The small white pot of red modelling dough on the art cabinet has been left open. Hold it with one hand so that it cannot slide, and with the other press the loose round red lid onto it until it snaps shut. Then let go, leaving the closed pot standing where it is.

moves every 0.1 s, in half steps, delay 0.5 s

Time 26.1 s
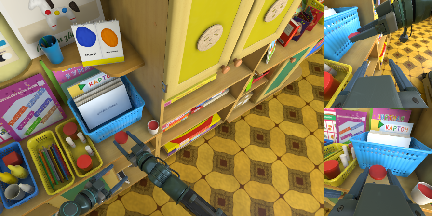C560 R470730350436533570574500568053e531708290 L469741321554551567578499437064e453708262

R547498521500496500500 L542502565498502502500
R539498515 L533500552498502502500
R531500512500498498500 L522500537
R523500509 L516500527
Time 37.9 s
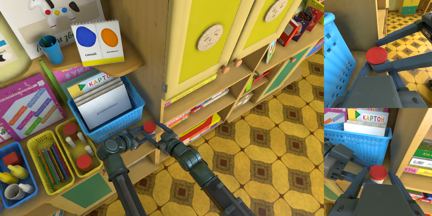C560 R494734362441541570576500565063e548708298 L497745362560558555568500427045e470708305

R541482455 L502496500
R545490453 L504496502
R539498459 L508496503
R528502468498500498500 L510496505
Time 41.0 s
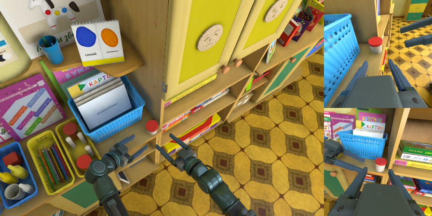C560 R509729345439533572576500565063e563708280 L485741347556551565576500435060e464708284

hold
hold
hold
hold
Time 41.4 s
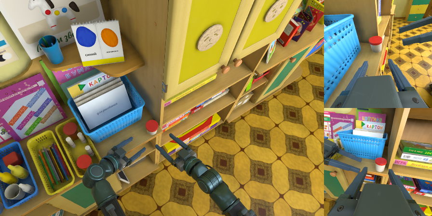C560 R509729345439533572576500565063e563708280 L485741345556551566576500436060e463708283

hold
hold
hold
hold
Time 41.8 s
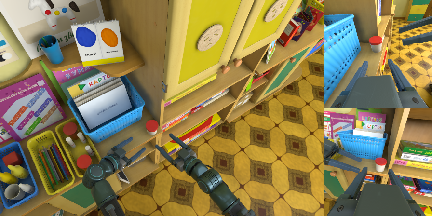C560 R509729345439533572576500565063e563708280 L485741345556551566576500436060e463708283

hold
hold
hold
hold
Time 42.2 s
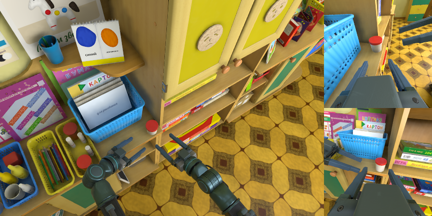C560 R509729345439533572576500565063e563708280 L485741345556551566576500436060e463708283

done
